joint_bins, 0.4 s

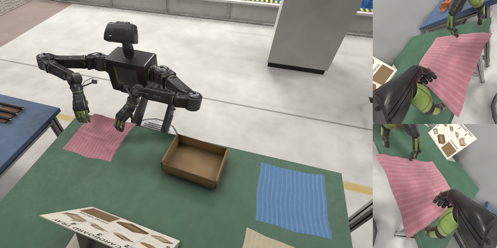R joints 110 55 -97 133 77 -62 49, 392 -112 48, 1 0 -100, 82 58 1, 68, tips 14 5 124, 22 88 126, 3 88 126, -13 88 122, -28 89 109. L joints 94 59 -79 137 74 -74 51, 378 133 48, 1 -1 -100, -86 51 -1, 68, tips 14 -5 124, 22 -88 127, 3 -88 125, -13 -88 122, -27 -89 109. Torso joints 238. Base. Camera 1098 788 1014, -63 -25 -73, -35 94 -2

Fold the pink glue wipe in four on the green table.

131 112 121 114 114 116 163 175 129 129 128 128 128 128 129 128 127 128 128 128 128 128 128 128 110 123 114 109 111 160 177 129 127 129 127 129 127 128 128 128 128 128 128 128 128 128 128 128 128 128
